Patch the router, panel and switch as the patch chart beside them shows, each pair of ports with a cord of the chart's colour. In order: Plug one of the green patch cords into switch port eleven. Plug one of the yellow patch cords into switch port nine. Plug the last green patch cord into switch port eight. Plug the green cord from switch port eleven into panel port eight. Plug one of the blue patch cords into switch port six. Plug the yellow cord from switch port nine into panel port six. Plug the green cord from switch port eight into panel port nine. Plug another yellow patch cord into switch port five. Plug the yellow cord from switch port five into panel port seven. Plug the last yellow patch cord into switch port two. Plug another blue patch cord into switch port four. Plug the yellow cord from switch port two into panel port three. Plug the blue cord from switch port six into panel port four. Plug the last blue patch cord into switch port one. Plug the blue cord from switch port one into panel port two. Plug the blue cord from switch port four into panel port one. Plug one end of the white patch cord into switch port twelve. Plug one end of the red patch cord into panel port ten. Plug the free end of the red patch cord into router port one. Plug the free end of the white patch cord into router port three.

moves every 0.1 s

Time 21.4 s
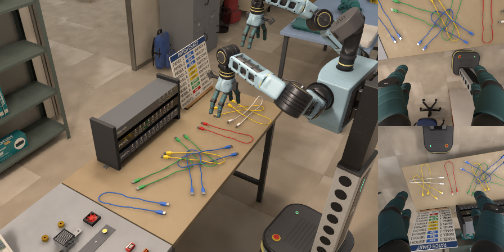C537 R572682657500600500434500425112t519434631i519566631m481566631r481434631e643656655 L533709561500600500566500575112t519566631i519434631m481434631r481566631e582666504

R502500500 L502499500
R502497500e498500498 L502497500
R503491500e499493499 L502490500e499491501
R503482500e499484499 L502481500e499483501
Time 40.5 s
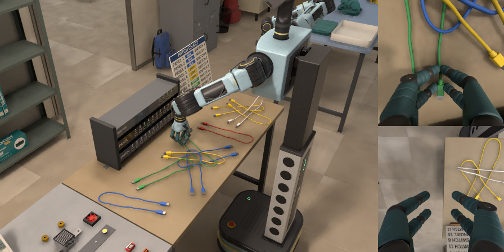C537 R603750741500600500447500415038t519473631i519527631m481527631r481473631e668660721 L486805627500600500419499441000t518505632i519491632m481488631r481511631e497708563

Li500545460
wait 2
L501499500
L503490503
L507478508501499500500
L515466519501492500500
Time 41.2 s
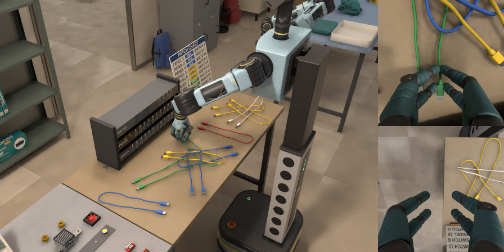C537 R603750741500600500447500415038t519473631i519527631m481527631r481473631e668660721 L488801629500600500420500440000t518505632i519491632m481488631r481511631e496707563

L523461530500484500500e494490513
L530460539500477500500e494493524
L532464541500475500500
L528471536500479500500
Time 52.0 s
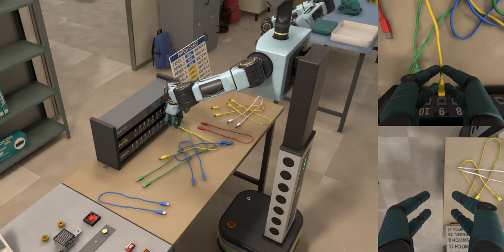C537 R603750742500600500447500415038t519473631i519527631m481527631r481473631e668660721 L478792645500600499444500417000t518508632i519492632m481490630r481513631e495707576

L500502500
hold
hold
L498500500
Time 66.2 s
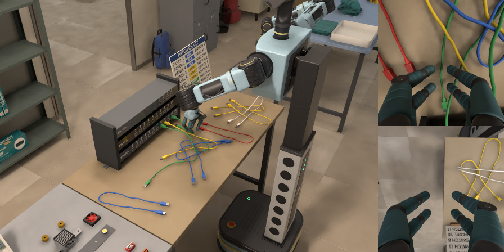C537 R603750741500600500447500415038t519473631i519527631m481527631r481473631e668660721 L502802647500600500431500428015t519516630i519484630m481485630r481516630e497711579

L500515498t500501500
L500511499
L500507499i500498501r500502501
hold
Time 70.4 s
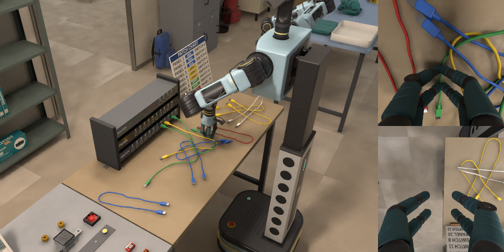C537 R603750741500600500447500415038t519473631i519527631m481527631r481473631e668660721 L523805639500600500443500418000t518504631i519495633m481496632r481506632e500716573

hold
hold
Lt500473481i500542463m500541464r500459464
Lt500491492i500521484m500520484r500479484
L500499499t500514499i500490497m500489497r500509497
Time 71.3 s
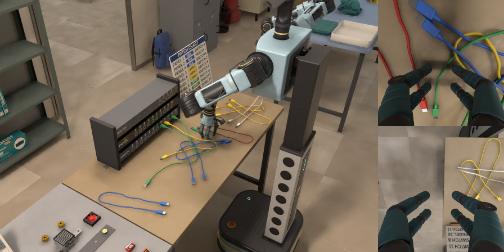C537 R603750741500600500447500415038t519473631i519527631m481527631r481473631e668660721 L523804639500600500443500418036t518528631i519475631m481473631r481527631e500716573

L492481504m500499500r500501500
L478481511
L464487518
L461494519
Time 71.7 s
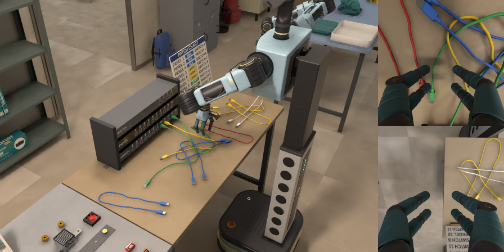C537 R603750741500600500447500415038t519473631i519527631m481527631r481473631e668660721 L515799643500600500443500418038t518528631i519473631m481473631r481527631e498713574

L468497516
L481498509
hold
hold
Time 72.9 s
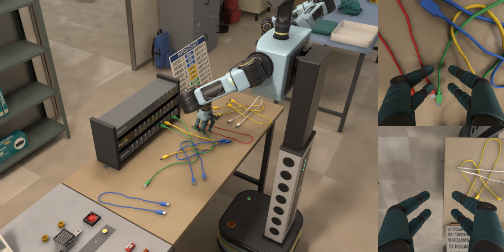C537 R603750741500600500447500415038t519473631i519527631m481527631r481473631e668660721 L518802646500600500433500426022t518520631i519481631m481481630r481519631e499715578

L504513498t500494499i500508498m500508498r500492498
L500510498t500487495i500519492m500518492r500482492
L495505494500498500500t500506503i500490504m500490504r500510504
L490502491500496500500e497496494
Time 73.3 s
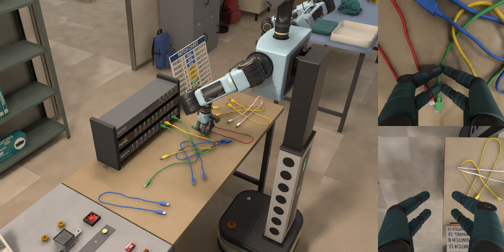C537 R603750742500600500447500415038t519473631i519527631m481527631r481473631e668660721 L518805645500600500433500425004t518512629i519492628m481491628r481510628e500717579

L486501493500494500500r500512505
L483500499500494500500t500504501
L482501505500494500500i500496501m500495502
L481501509500495500500i500497501m500496502r500501500
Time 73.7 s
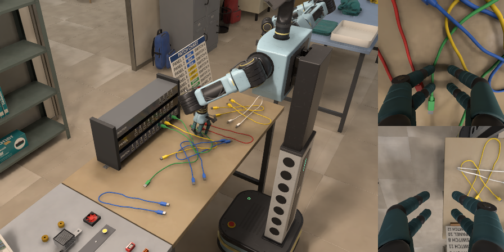C537 R603750741500600500447500415038t519473631i519527631m481527631r481473631e668660721 L513805645500600500439500421021t518519631i519482631m481482630r481519631e499715578

L484501511
L487501511m500496502
L491502508i500498500
hold
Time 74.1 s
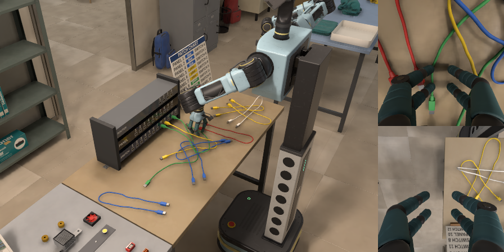C537 R603750741500600500447500415038t519473631i519527631m481527631r481473631e668660721 L509805648500600500440500420022t518519631i519481631m481482631r481519631e499715580

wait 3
Lm500495502
L496502501i500499500
L491502505
L488499508
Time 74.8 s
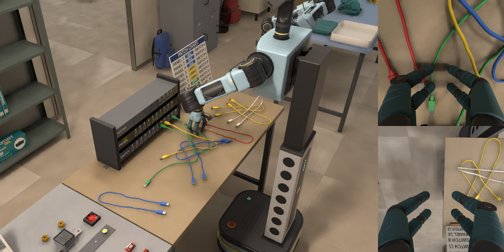C537 R603750741500600500447500415038t519473631i519527631m481527631r481473631e668660721 L508805649500600500440500420022t518519631i519480631m481481631r481519631e499715581

L490494507500501500500
L491488509500502500500i500501500
L492482515500503500500
L491482522500504501500m500502499
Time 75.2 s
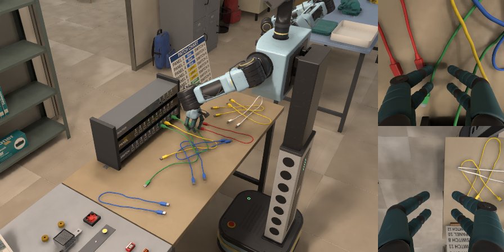C537 R603750742500600500447500415038t519473631i519527631m481527631r481473631e668660721 L504802653500600500438500421022t518519631i519480631m481477633r481519631e499714583

L490486527500504501500
L491491523m500503498
L495496514500501500500m500502499
hold
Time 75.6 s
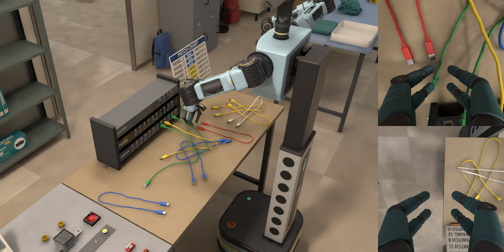C537 R603750742500600500447500415038t519473631i519527631m481527631r481473631e668660721 L501798661500600500436500423022t518519631i519481631m481480631r481519631e500713590

L500499500
hold
hold
L500503501500508500500
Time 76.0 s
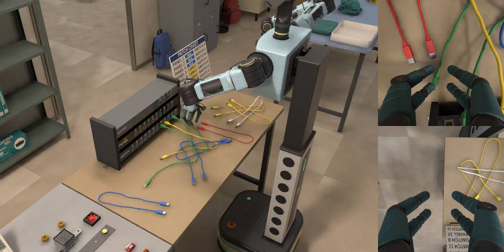C537 R603750741500600500447500415038t519473631i519527631m481527631r481473631e668660721 L501798661500600500436500423022t518519631i519481631m481480631r481519631e500713591

L500506503500516500500
L500508504500521500500
L501509505500521500500e503499510
L501512503501515500500
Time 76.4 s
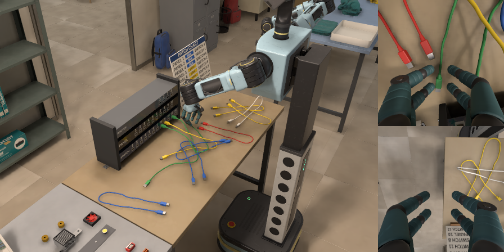C537 R603750741500600500447500415038t519473631i519527631m481527631r481473631e668660721 L501800663500600500421500439022t518519631i519481631m481480631r481519631e501713593

L500514501
L500512499
L500509498
L501505498
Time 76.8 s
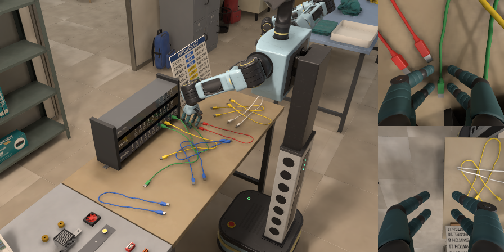C537 R603750741500600500447500415038t519473631i519527631m481527631r481473631e668660721 L501805664500600500417500444022t518519631i519481631m481480631r481519631e502715595

hold
hold
L500500499
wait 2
Lt500495500i500505500m500505500r500495500
hold
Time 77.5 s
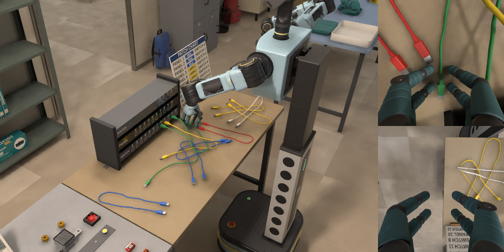C537 R603750741500600500447500415038t519473631i519527631m481527631r481473631e668660721 L501805664500600500417500444021t518518631i519481631m481481631r481518631e502715595

Lt500495500r500495500
Lt500495500i500505500m500505500r500495500
Lt500495500i500505500m500505500r500495500
Lt500495500m500505500r500495500
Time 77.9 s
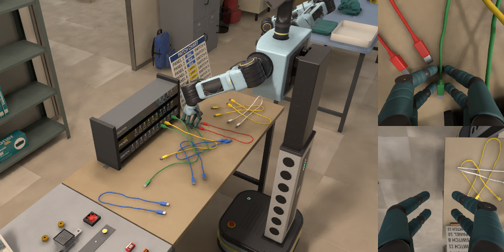C537 R603750741500600500447500415038t519473631i519527631m481527631r481473631e668660721 L501805664500600500417500444008t518512631i519487631m481485631r481513631e502715595

Lt500495500i500505500m500500499r500500499
Lt500495500i500505500m500500499r500500499
Lt500495500i500505500
Lt500495500i500505500
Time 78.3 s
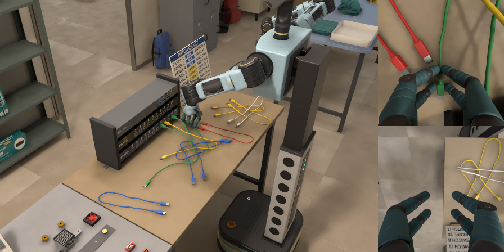C537 R603750741500600500447500415038t519473631i519527631m481527631r481473631e668660721 L501805664500600500417500444000t518507632i519491632m481485631r481514631e502715595

Lt500494499i500506499
Lt500493499i500507499
Lt500496498i500504498r500498499
Lt500484491i500522488m500520491r500480491
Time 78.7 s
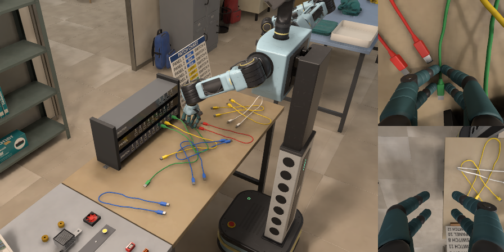C537 R603750741500600500447500415038t519473631i519527631m481527631r481473631e668660721 L501805663500600500417500444000t518506633i519491633m481485631r481514631e502715595

Lt500473482i500538473m500536478r500465478
Lt500466475i500546460m500544466r500457466
Lm500542467
hold
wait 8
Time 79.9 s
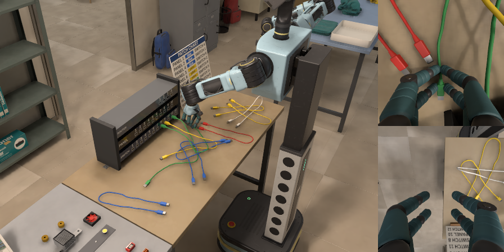C537 R603750741500600500447500415038t519473631i519527631m481527631r481473631e668660721 L501805664500600500417500444000t518505632i519492632m481488630r481511630e502715595

L500488498
L501474497
L501455494
L503444487500498500500
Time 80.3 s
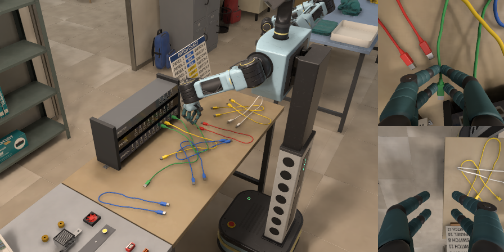C537 R603750742500600499447500415038t519473631i519527631m481527631r481473631e668660721 L501796663500600501417500444000t518505632i519492632m481488630r481511630e499712592

L502443471500488500500
L499449458499478500500e483474455
L483455456499471499500
L466460463499471499500
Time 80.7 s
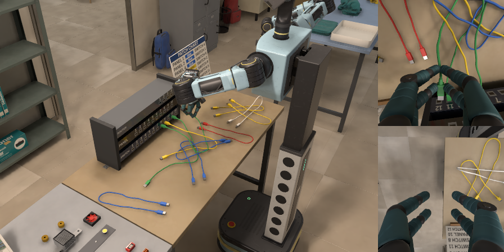C537 R603750741500600499447499415038t519473631i519527631m481527631r481473631e668660721 L500780652499600501430500428000t518505632i519492632m481488630r481511630e494703578

L451469476500479499500
L445480485
L453497492
L467509495
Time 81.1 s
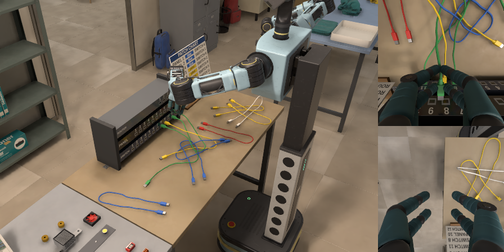C537 R603750741500600500447500415038t519473631i519527631m481527631r481473631e668660721 L481772645500600500444501417000t518505632i519492632m481488630r481511630e492698571

L483512497
hold
hold
hold
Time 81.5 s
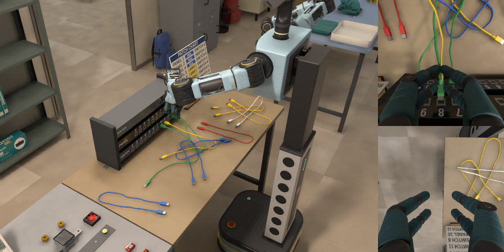C537 R603750741500600500447500415038t519473631i519527631m481527631r481473631e668659721 L478775645500600500444500417000t518505632i519492632m481488630r481511630e493700572

hold
L499501500500499500500
L497501501
L497501501
L497500501
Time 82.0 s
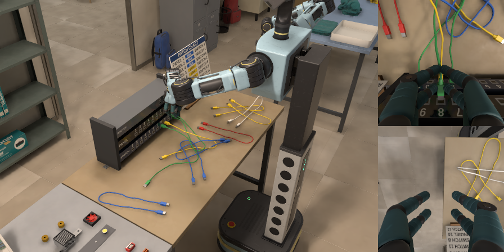C537 R603750741500600500447500415038t519473631i519527631m481527631r481473631e668660721 L477775645500600500445500416000t518505632i519492632m481488630r481511630e493700573

L496500502
L494500503
L492499504
L491497505
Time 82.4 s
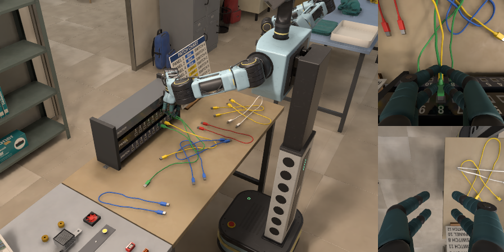C537 R603750741500600500447500415038t519473631i519527631m481527631r481473631e668660721 L475776647500600500445500416000t518505632i519492632m481488630r481511630e493700574

L490497506
L489497507
hold
L493499503
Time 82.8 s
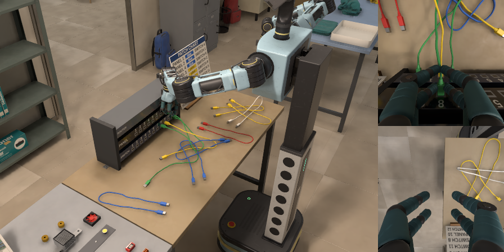C537 R603750741500600500447500415038t519473631i519527631m481527631r481473631e668660721 L473775648501600500445500416000t518505632i519492632m481488630r481511630e493700577

L497499501
L499499500
hold
hold
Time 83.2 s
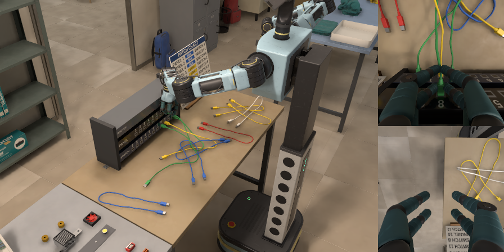C537 R603750741500600500447500415038t519473631i519527631m481527631r481473631e668660721 L473775648500600500445500416000t518505632i519492632m481488630r481511630e493700577

L499498500
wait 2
L500499500t500468476i500544461m500541468r500459467
L502497499t500478485i500534475m500531479r500469479
L508487497t500502496i500506493m500507495r500493495
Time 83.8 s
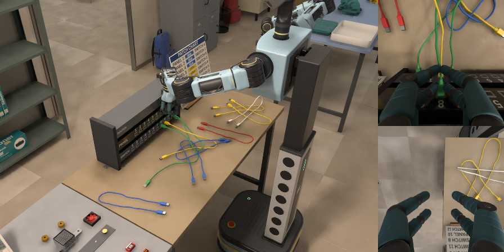C537 R603750741500600500447500415038t519473631i519527631m481527631r481473631e668660721 L473775648500600500445500416000t518506632i519492632m481488630r481511630e493700576

L518477494t500519499i500484499m500487500r500513500e497489487
L539476488t500522500i500480500m500484501r500516501e497487480
L557485481500502501500i500479502m500482502r500517501
L563503478500515500500t500508500i500489501m500490501r500510501
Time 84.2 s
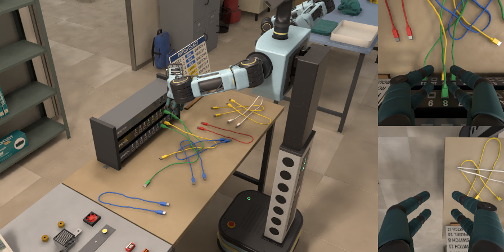C537 R603750742500600499447500415038t519473631i519527631m481527631r481473631e668659721 L481769646499600500445500416027t518523631i519480631m481479630r481521630e492697570

L558517480499531499500t500502500m500497500r500503500
L548523484499548499500
L542524486499558499500
L539521487499564499500e501503500
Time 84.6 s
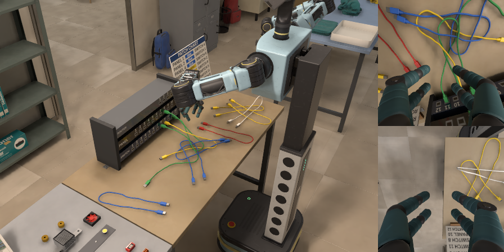C537 R603750741500600500447500415038t519473631i519527631m481527631r481473631e668660721 L501775640499600500413499452038t518527631i519473631m481473631r481527631e493699566

L538520486499566499500e500501502
L538520487499567499500e500502506
L536521488500566499500e500503507
L536521488500566499500e500503509
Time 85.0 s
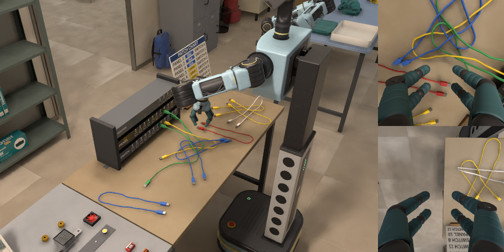C537 R603750741500600500447500415038t519473631i519527631m481527631r481473631e668660721 L515783636499600500404499529038t518527631i519473631m481473631r481527631e493700567

L535522488500566499500
L535525488500566499500
L535527488500562500500
L532528489500545500500
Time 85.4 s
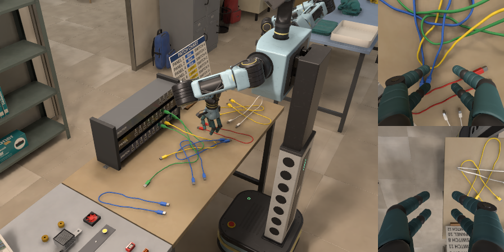C537 R603750741500600500447500415038t519473631i519527631m481527631r481473631e668660721 L527791632500600500453500588038t518527631i519473631m481473631r481527631e493702572

L528525490500526500500
L518517493
hold
L503502498500501500500
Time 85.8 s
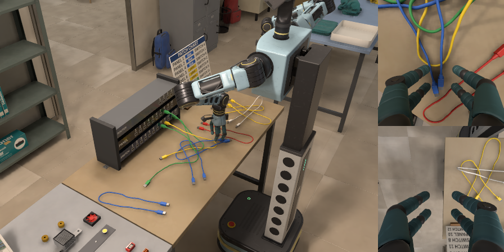C537 R603750741500600500447500415038t519473631i519527631m481527631r481473631e668660721 L534798630500600500474500597038t518527631i519473631m481473631r481527631e495706575

hold
hold
L503499502498501509500t500495500i500505500m500504500r500496500
L505498504496502516500
